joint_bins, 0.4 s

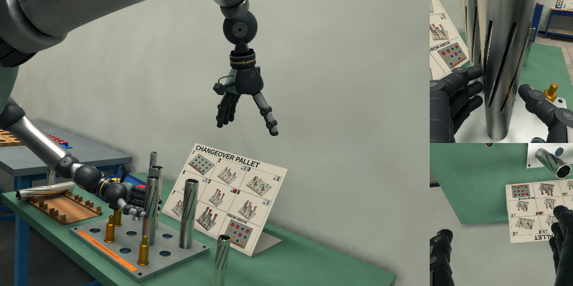R joints 144 64 -133 104 -74 10 37, 563 -426 425, 35 0 -94, 1 100 0, 126, tips 0 -75 145, 23 74 147, 0 74 147, -23 74 147. L joints 41 25 -93 87 9 4 134, 492 -167 121, 34 -91 -22, -94 -35 -2, 46, tips 0 32 145, 23 -31 147, 0 -32 147, -23 -32 147. Torso joints 875. Base. Camera -161 -928 524, 76 63 -18, 65 -75 12

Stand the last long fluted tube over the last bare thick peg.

128 128 128 128 128 128 128 255 128 128 128 128 128 128 128 128 128 128 128 128 126 145 129 145 128 128 125 109 128 128 128 128 128 128 128 128 128 128 129 128 128 128 128 128
